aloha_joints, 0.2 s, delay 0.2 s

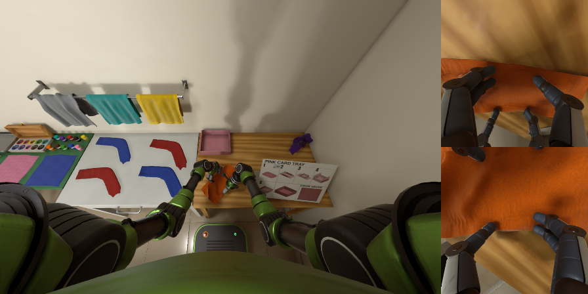R joints -14 4 66 38 -89 43, 414 -54 24, 12 15 -98, 76 -65 -1, 62, tips 0 -40 146, 12 39 146, -12 40 147. L joints -17 9 60 38 -40 133, 491 33 22, -11 -11 -99, 73 -68 0, 62, tips 0 40 145, 12 -39 147, -12 -39 146. Torso joints 807. Base. Head 0 57. Camera 103 0 1019, 54 0 -84, 0 -100 0
[-0.291, 0.151, 1.043, 0.659, -0.699, 2.328, 0.49, 0.000, 0.040, 0.145, 0.012, -0.039, 0.147, -0.012, -0.039, 0.146, -0.241, 0.066, 1.150, 0.657, -1.550, 0.754, 0.50, 0.000, -0.040, 0.146, 0.012, 0.039, 0.146, -0.012, 0.040, 0.147, 0.807, 0.000, 0.000, 0.000, -0.001, 1.002]

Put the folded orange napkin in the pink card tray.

[-0.291, 0.166, 0.999, 0.681, -0.676, 2.300, 0.50, 0.000, 0.041, 0.145, 0.012, -0.040, 0.147, -0.012, -0.039, 0.146, -0.241, 0.078, 1.108, 0.657, -1.528, 0.737, 0.50, 0.000, -0.040, 0.146, 0.012, 0.039, 0.147, -0.012, 0.040, 0.147, 0.807, 0.000, 0.000, 0.000, 0.000, 1.002]
